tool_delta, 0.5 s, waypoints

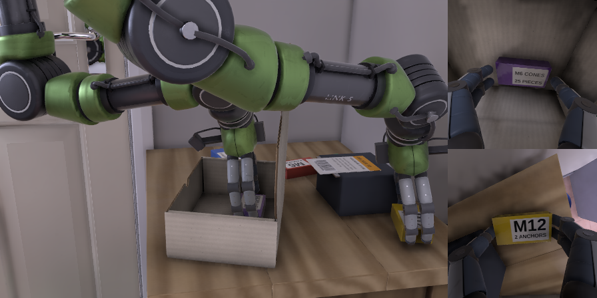R 301 346 662, 17 98 -3, -15 0 -99, 83, tips 0 -49 145, 12 50 147, -12 50 146. L 47 339 722, 17 98 -4, 18 1 98, 95, tips 0 57 145, 12 -55 146, -12 -55 146. Base. Camera 377, 0 33 95, 100 0 0

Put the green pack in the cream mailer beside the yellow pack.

R438593457505499501485t500510500i500491500m500491501 L484562432502506495509t500505500i500494500m500494500 B500500500
